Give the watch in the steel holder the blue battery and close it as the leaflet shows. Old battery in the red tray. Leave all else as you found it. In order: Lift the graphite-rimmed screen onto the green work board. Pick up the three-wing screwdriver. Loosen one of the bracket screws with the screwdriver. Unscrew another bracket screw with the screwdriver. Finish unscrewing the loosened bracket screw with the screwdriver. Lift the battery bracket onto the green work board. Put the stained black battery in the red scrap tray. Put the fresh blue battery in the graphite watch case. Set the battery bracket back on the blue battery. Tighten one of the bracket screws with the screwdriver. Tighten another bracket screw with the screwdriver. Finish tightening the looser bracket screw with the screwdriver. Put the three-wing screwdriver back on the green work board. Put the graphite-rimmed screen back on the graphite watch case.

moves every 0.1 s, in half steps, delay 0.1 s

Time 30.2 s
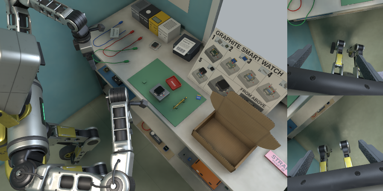C560 R468723345500600500532500405110e471677274 L429698413500600500532500405110e365639446

hold
B500500497
B500500488
B500500475
R501500498 L501500498 B500500462
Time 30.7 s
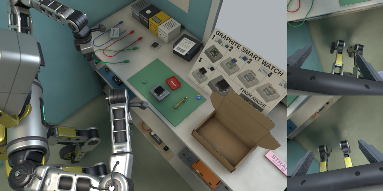C560 R469723343500600500530500405110e471677272 L431698411500600500530500405110e367639446

B500500451
B500500442
B500500434
R499500497 L501500498 B500500428
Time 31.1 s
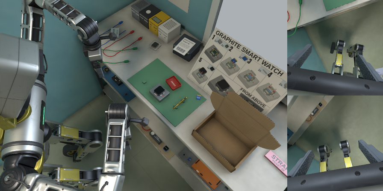C560 R469723328500600500515500401110e462677259 L442698401500600500515500401110e383639445

B500500424
B500500422
B500500423
B500500426
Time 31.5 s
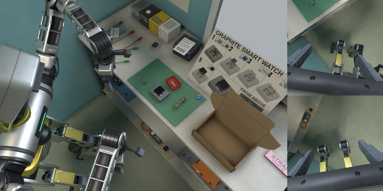C560 R466723305500600500492500400110e443677239 L456698382500600500492500400110e408639439

B500500431
B500500438
B500500446
B500500456
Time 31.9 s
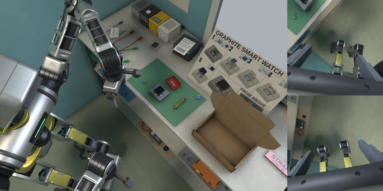C560 R458723286500600500472500404110e422677226 L464698363500600500473500404110e429639429

R502500501 L501500503 B500500468
B500500480
R501500503 B500500493
L499500502 B502500505
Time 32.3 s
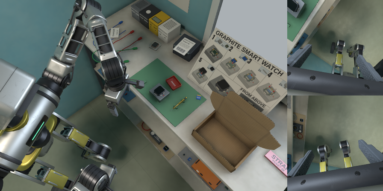C560 R454723278500600500464500407110e411677221 L467698355500600500465500406110e439639422

B506500516
B511500527
R502502501 B515501537
B519501546
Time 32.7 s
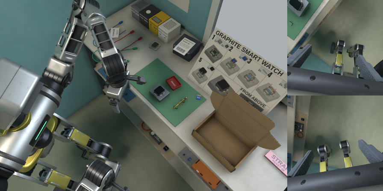C560 R460723283500600500470500405110e418677222 L468698360500600500470500405110e437639424

R501500503 L501500503 B522501554
B525501562
B528502568
B530502573
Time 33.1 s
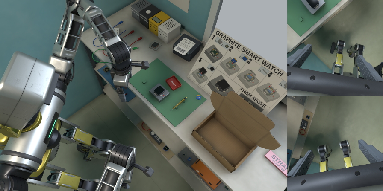C560 R476723296500600500486500401110e443677229 L471698374500600500487500401110e430639432

R502500501 B531502577
B532502580
L497500501 B533502581
B533503581
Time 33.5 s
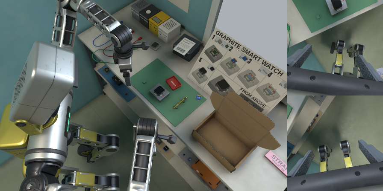C560 R495723319500600500510500400110e478677246 L472698393500600500510500400110e419639440

L500500500 B532503579
B530502576
B528502571
B526502566
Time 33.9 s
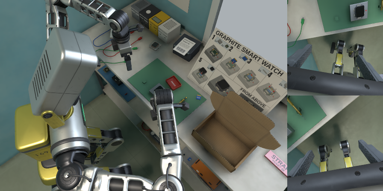C560 R508723346500600500532500405110e508677271 L468698412500600500533500405110e405639445

B524501559
B521500551
B517500541
B513501531
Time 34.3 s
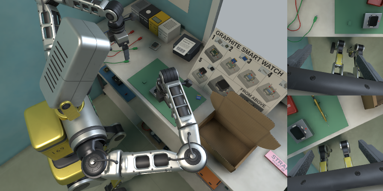C560 R513723366500600500548500412110e527677294 L462698425500600500548500412110e394639447

L500500500 B509501521
R499500497 L501500498 B504500511
hold
hold
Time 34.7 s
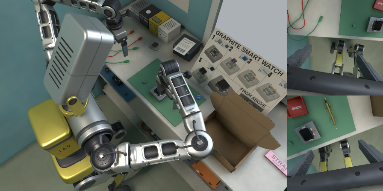C560 R514723373500600500553500415110e533677304 L460698429500600500553500415110e390639448

L500500500
hold
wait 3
L504500505502500496500
L511500510502500492500
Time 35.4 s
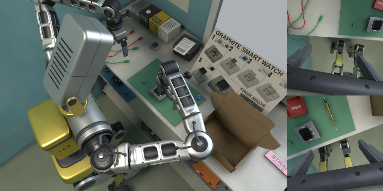C560 R514723372500600500552500415110e533677303 L460698429500600500553500415110e390639448

L517498515504498488500
L522496523507498483500e486500497
L527494530507500477500e478500495
L533490535510500472500e474504498
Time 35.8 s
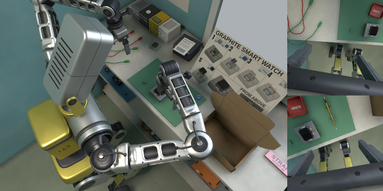C560 R514723372500600500552500415110e533677303 L463698432508600503553498415110e389639448

L539486543513500466500e473508500
L543478547515502463500e470510498
L546472551517504459500e467512499
L547462553520504456500e465514498
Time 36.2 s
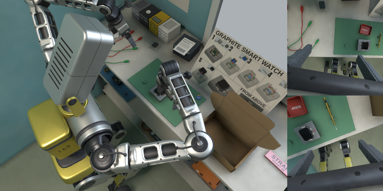C560 R514723372500600500552500415110e533677303 L471695441532594511552493415110e383641447

L546454555522508453500e462516499
L545444553526512450500e462520499
L542434549528514449500e462524500
L538426540529516448500e462528500
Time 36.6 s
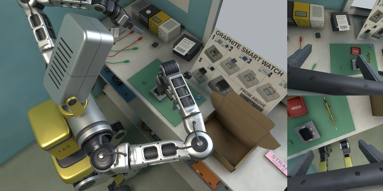C560 R514723372500600500552500415110e533677303 L481685453562575522543491410110e375644447

L532420530533520445500e462530500
L523416516537526447500e462534500
L513412500540530449500e463538501
L503412486547534448500e464546504
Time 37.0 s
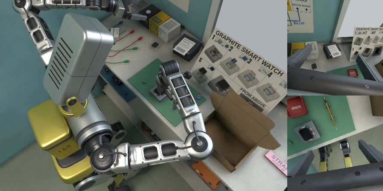C560 R514723372500600500552500415110e533677303 L488668459589539524527499404110e367651447

L491420473559536452500e466550505
L483434460568534456500e471556508
L477444448578534457500
L473452439588532456500
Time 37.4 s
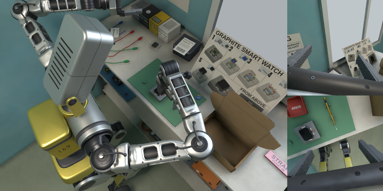C560 R514723372500600500552500415110e533677303 L487651454600499507507534406110e360660448

L471460431597530451500
L473476418604530448500
L475496406605530446500
L473518396605530446500
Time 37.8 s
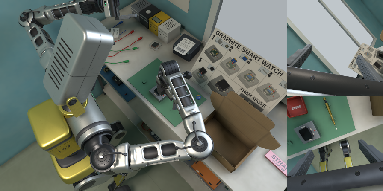C560 R513723372500600500552500415110e533677303 L481643439592471472511586450110e360676452

L473538391604532443500e545554530
Re498496499 L473556391602536442500e557546529
L475576397602538442500e562534528
L476590402604542439500e569526527
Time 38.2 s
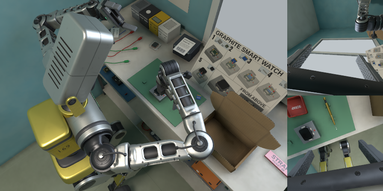C560 R514723372500600500552500415110e533676303 L476650416568475431545588513110e370687458

L483600419600544437500e573516524
L488604440595546439500e578508520
L493606458591550441500e582500515
L498606478587554446500e579490512
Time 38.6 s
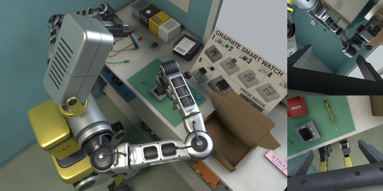C560 R514723372500600500552500415110e533676303 L472671398538513408585534540110e385691463

L501602494584556451500e572478508
L504594509580554458500e568474504
L508582524575554464500e567474501
L511570535571552471500e560474497
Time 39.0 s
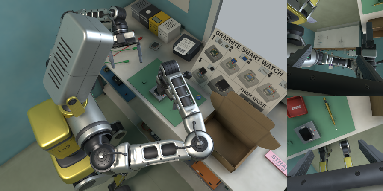C560 R514723372500600500552500415110e533676303 L472693396515559420598483506110e401687465

L512558542567550476500e556468493
L515542546561546482500e547466493
L515530549556542488500e543466491
L514520548551538493500e540468489
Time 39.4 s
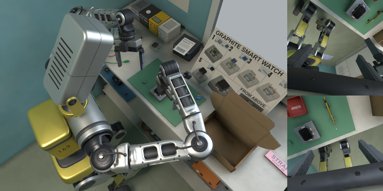C560 R514723372500600500552500415110e533676303 L474705405504589454587474458110e413681464

L513512545546532494500e533468488
L512504538538526497500
L510500532530520498500
L507500526525516499500
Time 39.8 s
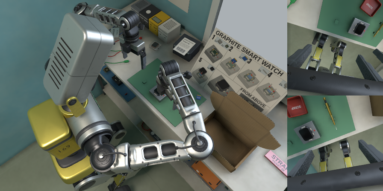C560 R514723372500600500552500415110e533676303 L477708414501599486573490432110e420675462

L506498519518512500500
L503498511511506501500
L502500505504502500500
hold
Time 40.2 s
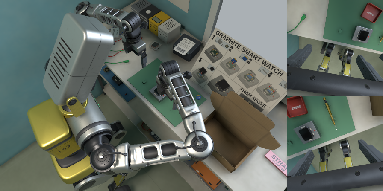C560 R514723372500600500552500415110e533676303 L478708419500600500566500425110e423673460

hold
R509492487 L512506490500500500495e507484495
R521484473 L527514482500500500485e519478490
R537472454 L547522470e544486480
